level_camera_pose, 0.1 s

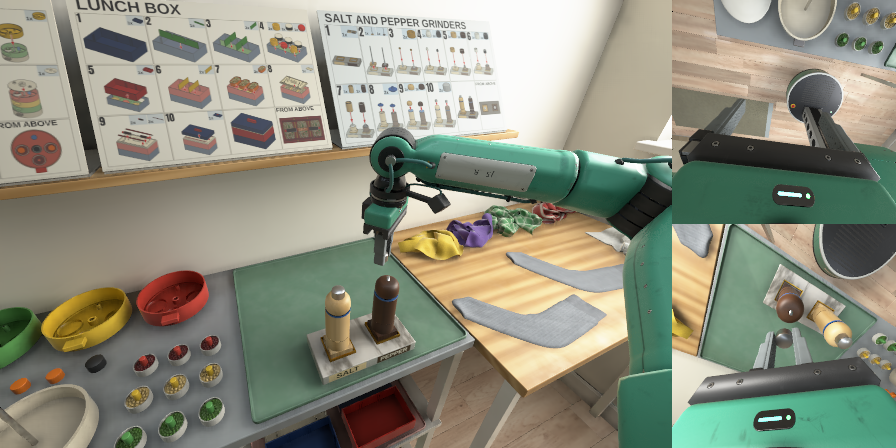R 95 336 457, 0 100 0, -48 0 -88, 24. L -459 232 28, 0 100 0, 93 0 37, 110. Base. Head -22 30. Camera 567, 0 50 86, 100 0 0
R524584364500600500452500412024 L385558257500600500593500537110 B500500500 E500500

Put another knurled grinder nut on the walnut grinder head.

R523585361500600499453500412000
